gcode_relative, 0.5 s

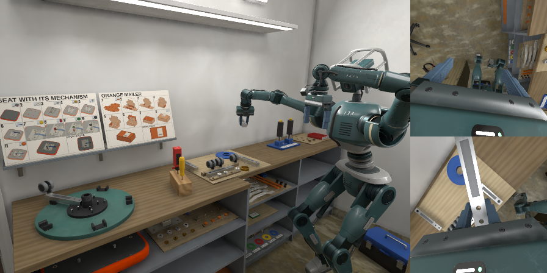R 484 -424 1077, -8 -33 -94, -97 24 0, 30. L 430 212 1202, 0 0 -100, 0 -100 0, 110. Base. Camera 1131 1104 1408, -24 -94 -25, -97 24 1

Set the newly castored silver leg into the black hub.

T1 G91 G1 X0.0 Y0.0 Z0.0 A0.0 B0.0 C0.0 S0.0
M100 (base) 89.2 36.8 0.1
